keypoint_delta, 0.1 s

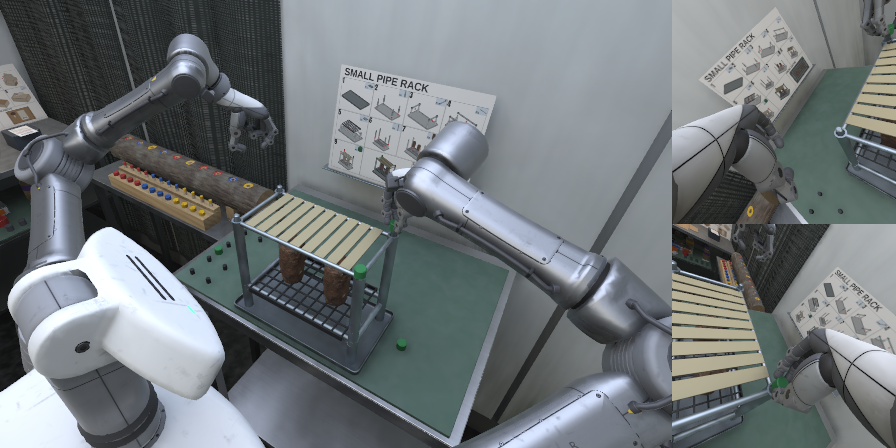R 135 440 601, -1 100 3, -23 -4 97, 13, tips 16 35 134, 26 62 135, 6 65 135, -11 47 60. L -179 407 829, 0 100 -1, -87 0 -49, 20, tips 16 -26 122, 17 -76 124, 7 -47 80, -11 -43 71. Base. Camera 745, 3 60 80, 100 -4 0

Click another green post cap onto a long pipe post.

R500510501497499512503500486t497513496i499494498m500493497r500500500 L500500500496500498504500502t500500500i500501500m500500500r500500500 B500500500
